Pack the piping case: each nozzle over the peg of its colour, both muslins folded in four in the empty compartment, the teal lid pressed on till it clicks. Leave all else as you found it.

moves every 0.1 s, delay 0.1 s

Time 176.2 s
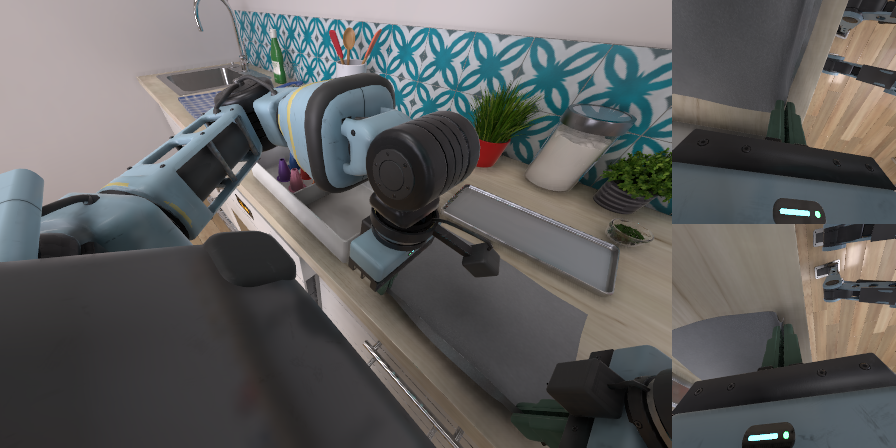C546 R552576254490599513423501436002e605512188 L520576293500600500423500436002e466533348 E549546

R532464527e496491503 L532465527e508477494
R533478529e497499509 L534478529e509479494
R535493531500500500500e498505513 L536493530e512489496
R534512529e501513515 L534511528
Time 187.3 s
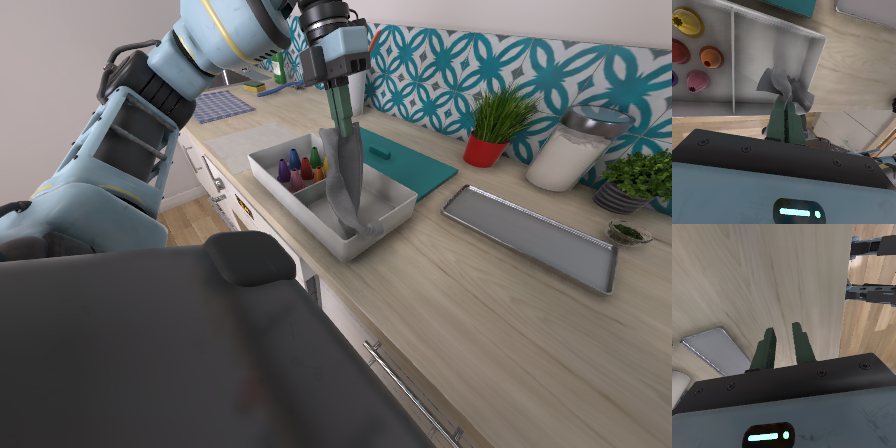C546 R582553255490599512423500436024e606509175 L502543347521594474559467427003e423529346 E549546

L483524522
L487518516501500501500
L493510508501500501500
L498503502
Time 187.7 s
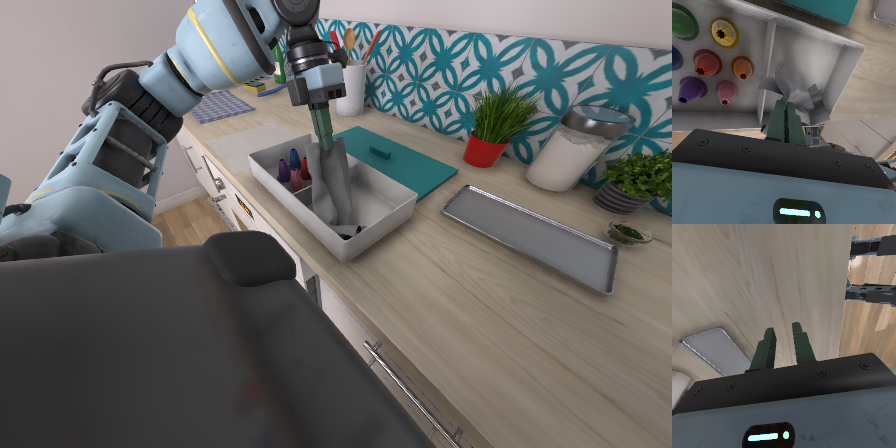C546 R582553255490599512423500436024e606509175 L495553355519595476560470426003e418533344 E549546

hold
hold
hold
hold
L502511497505500504500
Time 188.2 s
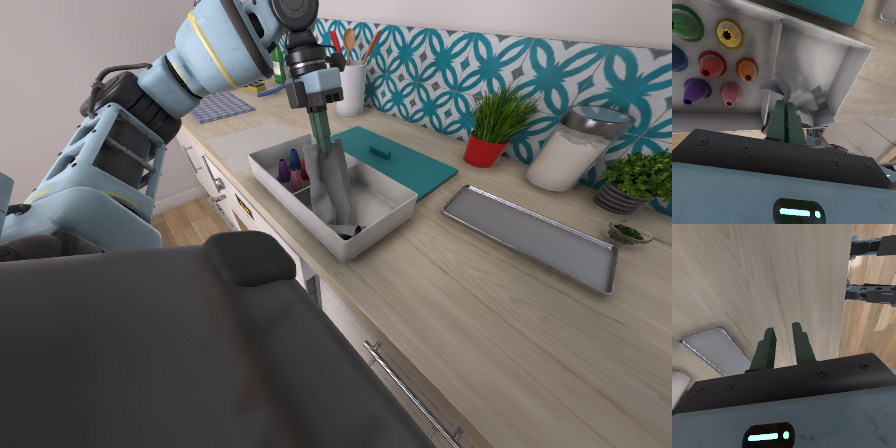C546 R582553255490599512423500436024e606509175 L495553355519596477560470425003e418533344 E549546

L506520492510500508500
L515519483511500510500
L523512475511500509500e525492507
L525513472510500507500
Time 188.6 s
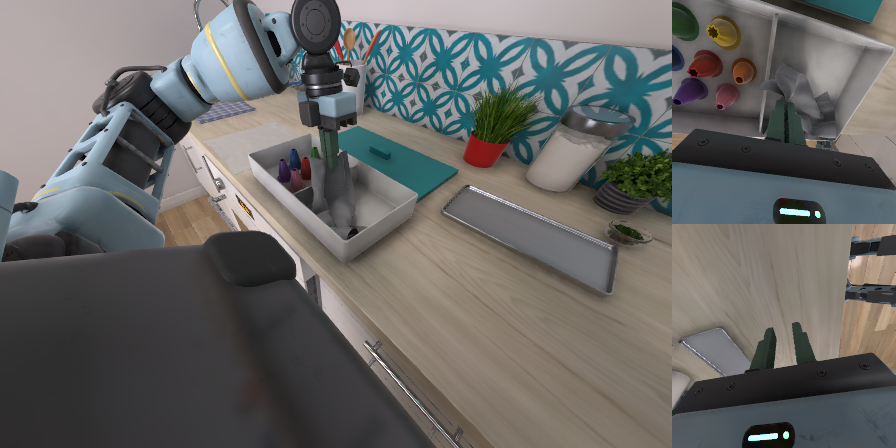C546 R582553255490599512423500436024e606509175 L499560350507599490562488423003e422533346 E549546

L523517474508500506500
L519524478506500506500
L515527481507500506500
L513527484509500506500
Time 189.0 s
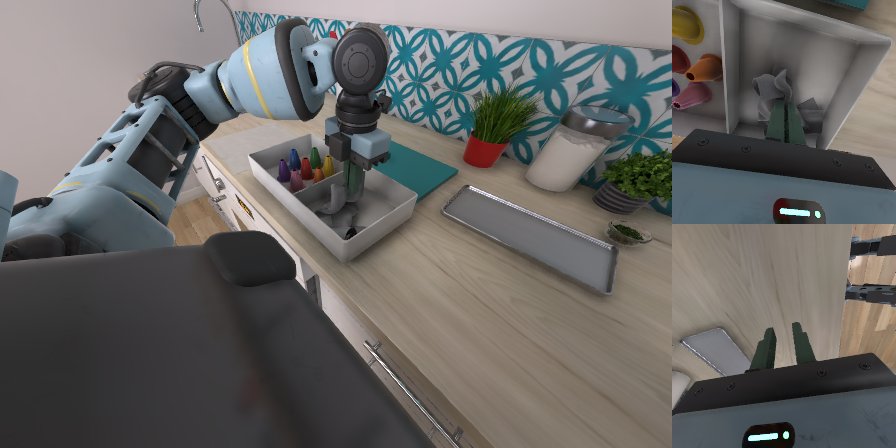C546 R582553255490599512423500436024e606509175 L509569339497600503563504422003e434531349 E549546

L512525485511500508500e532499502
L510519488514500512500e538487500
L506511493516500513500e541480496
L503504497511500508500e526486496
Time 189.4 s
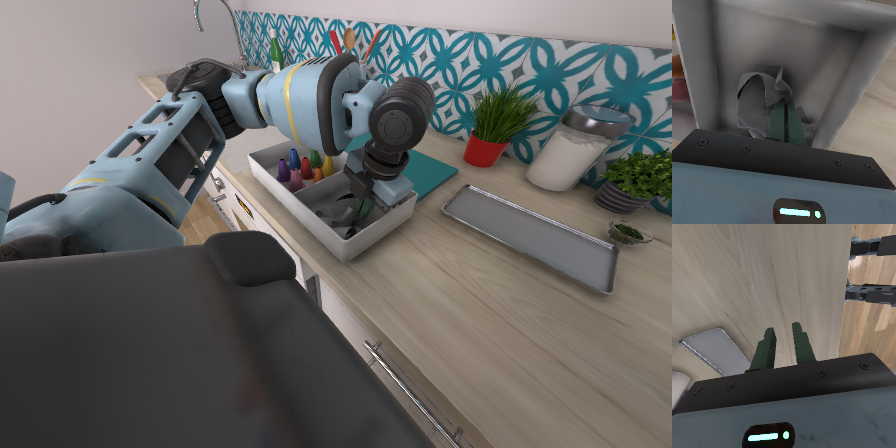C546 R582552256490599512423500436024e606509175 L514579333480595524560531426003e453527349 E549546

L500501499504500503500
L499500500
hold
hold
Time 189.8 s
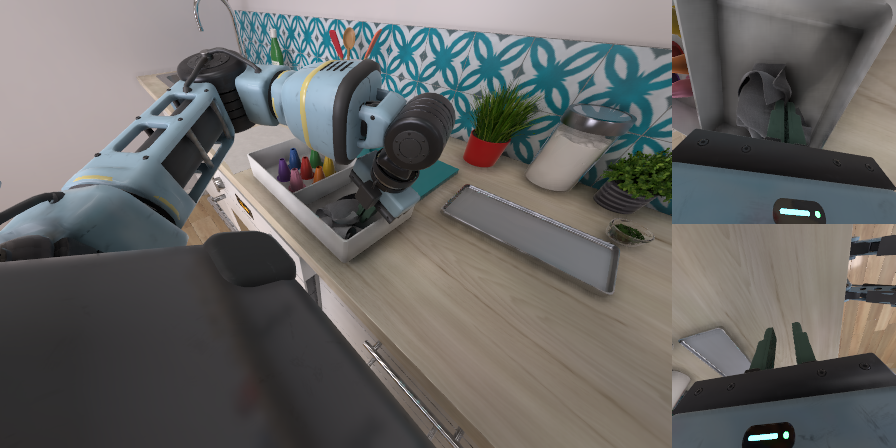C546 R582552255490599512423500436024e606509175 L514579332478594528559535427003e455525348 E549546

hold
hold
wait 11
L498493502496500497500e488494500
L496486503491500493500e474491500
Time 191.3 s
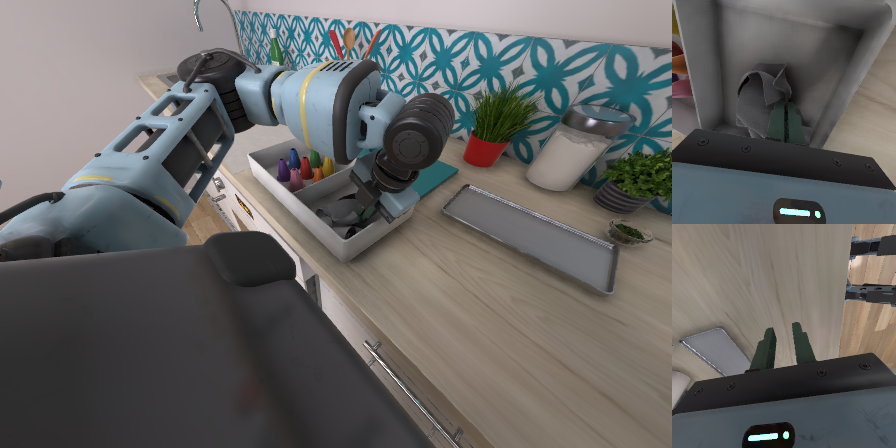C546 R582552255490599512423500436024e606509175 L514579333478594527559535427003e455526348 E549546

L493479505486500489500e463493499
L491473506483500486500
L492465507481500484500
L493459506481500485500
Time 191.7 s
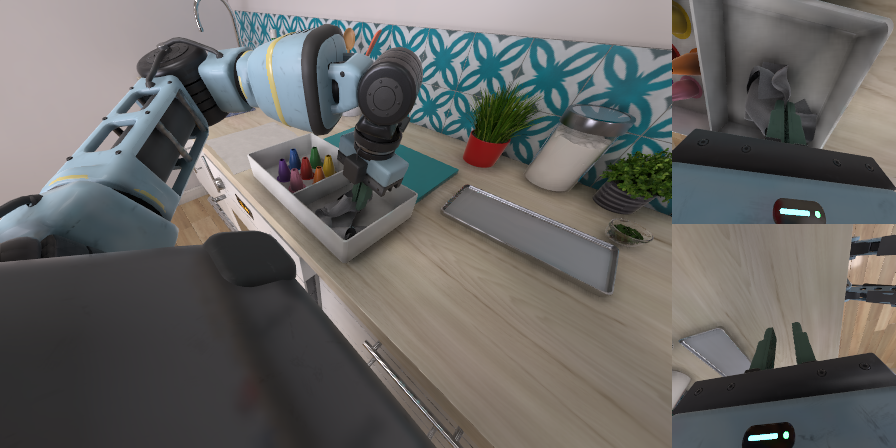C546 R582552255490599512423500436024e606509175 L510568335496600505563506422003e435524348 E549546

L496454503485500488500
L498451501489500492500
L500449500491500494500e500486497
L502449499492500494500e506486498
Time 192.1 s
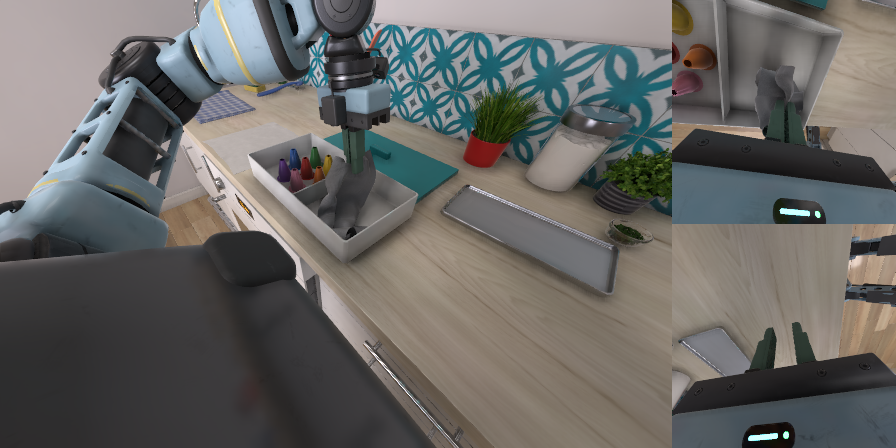C546 R582552255490599512423500436024e606509175 L509550336512598485561481423003e430523346 E549546

L504451497494500495500
L506454494495500496500
L509455491496500497500
L510457489496500497500
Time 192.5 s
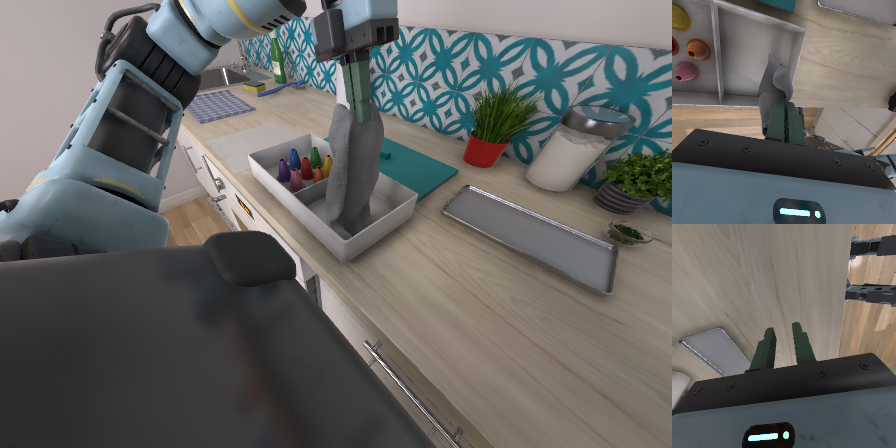C546 R582553255490599512423500436024e606509175 L511526334520595475559468426003e436515345 E549546

L510461490497500497500e516478494
L509466491498499498500e515481494
L507473493498499498500e513485495
L505481495
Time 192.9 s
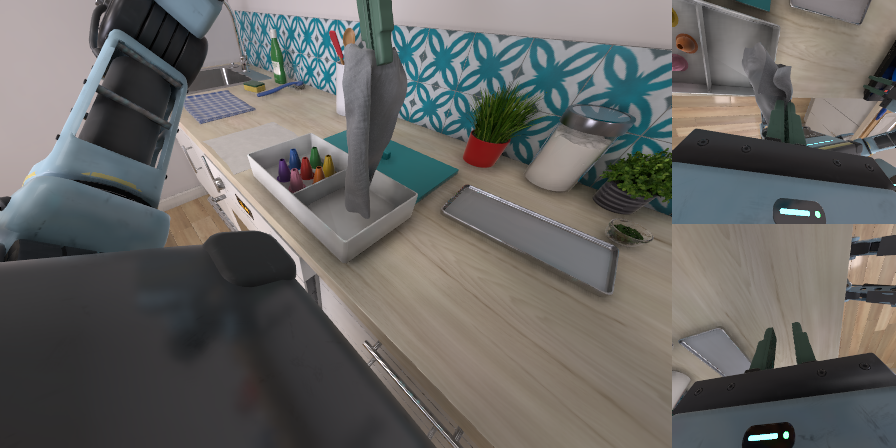C546 R582552255490599512423500436024e606509175 L514509330524593471558463428003e443507343 E549546

L503490498499500499500
L501497499
hold
hold
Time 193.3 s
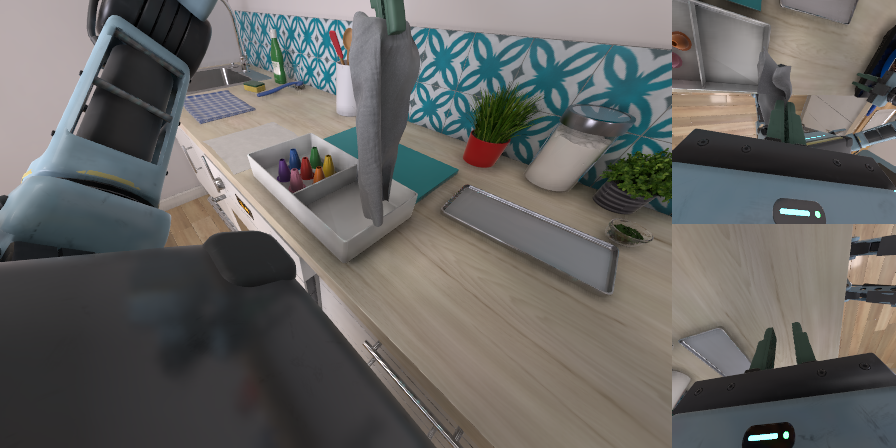C546 R582552255490599512423500436024e606509175 L515505329525592470558461428003e444505342 E549546

hold
hold
hold
hold
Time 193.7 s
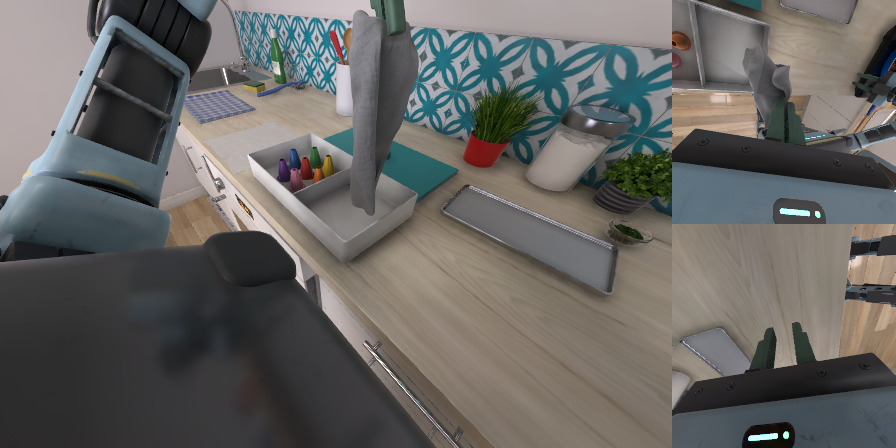C546 R582552255490599512423500436024e606509175 L515505329525592470558461428003e444506342 E549546

hold
hold
hold
hold
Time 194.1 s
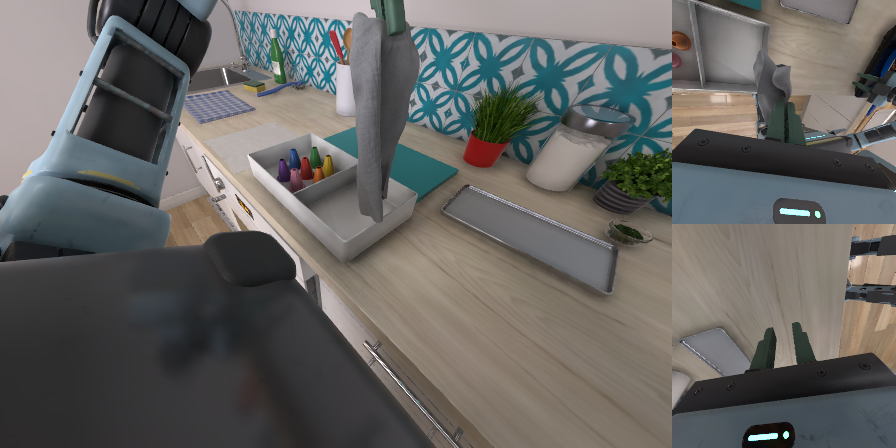C546 R582552255490599512423500436024e606509175 L515506329525592470558461428003e444506342 E549546

hold
hold
hold
hold
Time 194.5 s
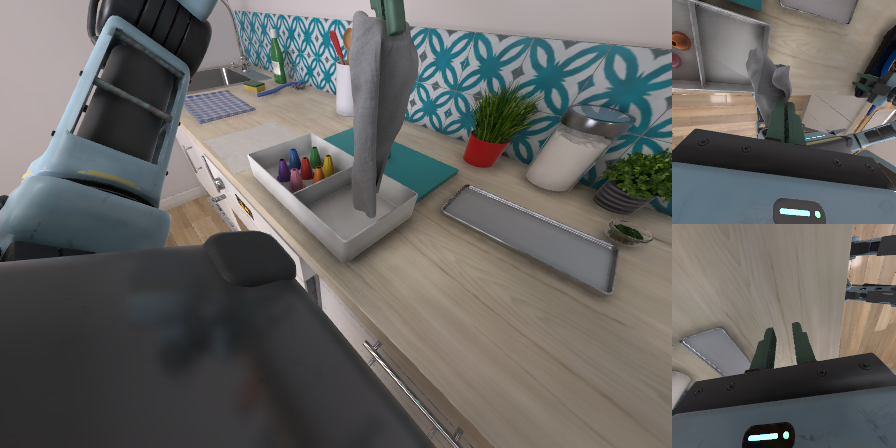C546 R582552255490599512423500436024e606509175 L515506329525592470558461428003e444506342 E549546

hold
hold
hold
hold
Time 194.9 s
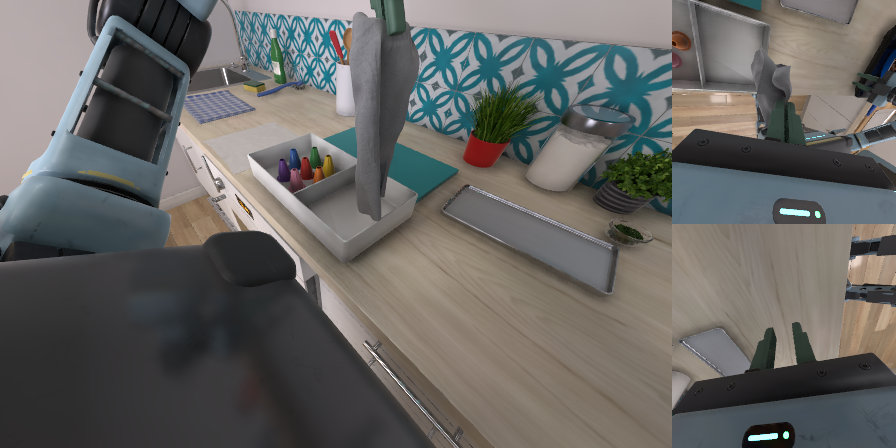C546 R582552255490599512423500436024e606509175 L515506329525592470558461428003e444506342 E549546

hold
hold
hold
hold
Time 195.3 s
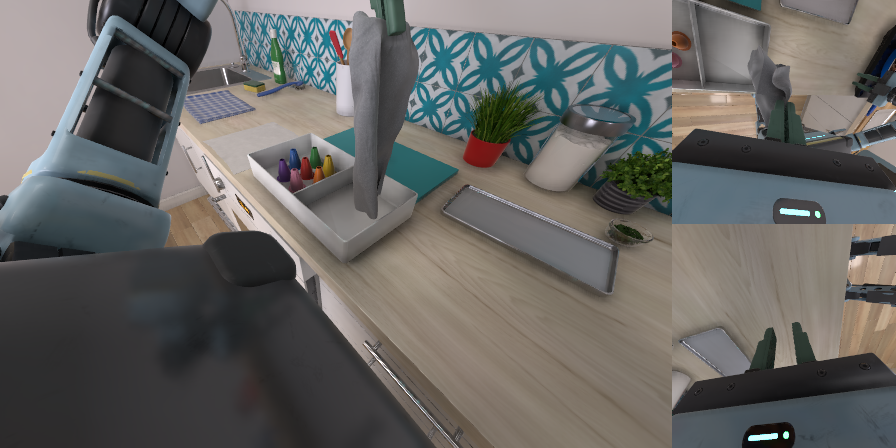C546 R582552255490599512423500436024e606509175 L515506329525592470558461428003e444506342 E549546

hold
hold
hold
hold
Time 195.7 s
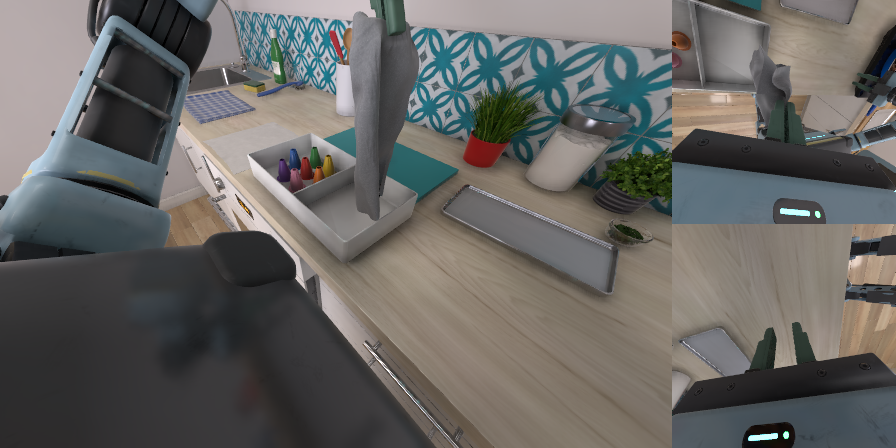C546 R582552255490599512423500436024e606509175 L515506329525592470558461428003e444506342 E549546

hold
R503498494 L505499495500503500500
R506496488 L510499489500506500500
R509494482 L516499484500508500500
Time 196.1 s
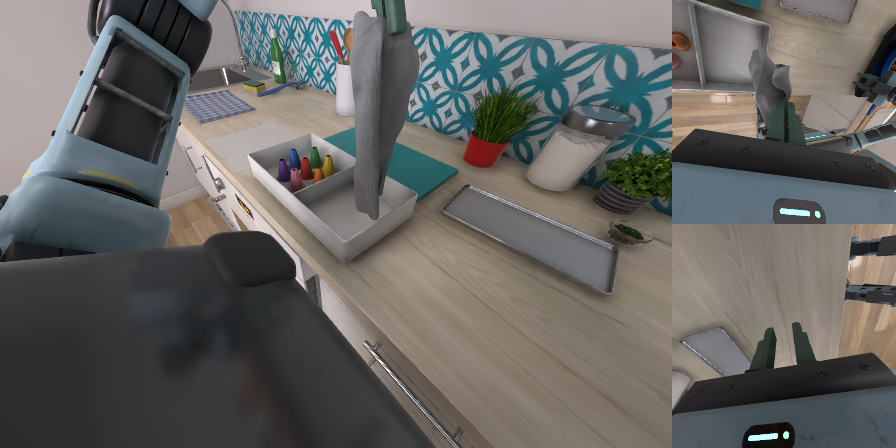C546 R583552254490599512423500436024e606509174 L516505328524592469556461427003e445505342 E549546

R512493479e500500478 L520498480500509500500
R514491475e499500474 L524498475500512500500
R514490472 L527498472500514500500
R513491474 L531499468500515500500
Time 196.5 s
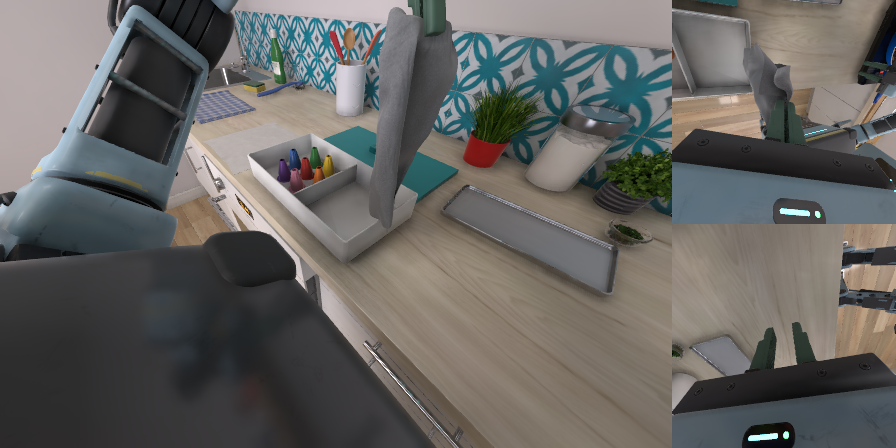C546 R588549245490599512423500436024e606510164 L525505320519592466545461420003e454503341 E549546

R512493477 L533501464500515500500e537491487
R510494481 L534503463499514500500e537492485
R507495486 L534504463499513499500e538495484
R504497493 L534505463500513499500e539496481
